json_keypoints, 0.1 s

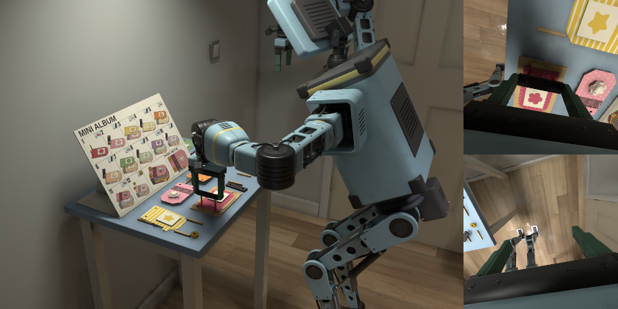R 439 -305 286, 0 0 -100, 0 -100 0, 110. L 389 447 64, -1 0 -100, 100 -1 -1, 79. Base. Camera -253 1552 813, 41 -80 -44, -89 -45 0
{"right": {"points": [438.6, -304.9, 406.3, 438.6, -240.0, 286.3, 438.6, -370.0, 286.3]}, "left": {"points": [390.2, 447.1, 184.0, 438.6, 445.9, 63.5, 339.6, 447.2, 64.4]}, "base": [0.0, 0.0, 0.000]}

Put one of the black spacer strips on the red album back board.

{"left": {"points": [389.9, 446.9, 178.9, 433.5, 445.7, 58.6, 344.5, 447.0, 59.3]}, "base": [-0.1, -0.2, 0.000]}
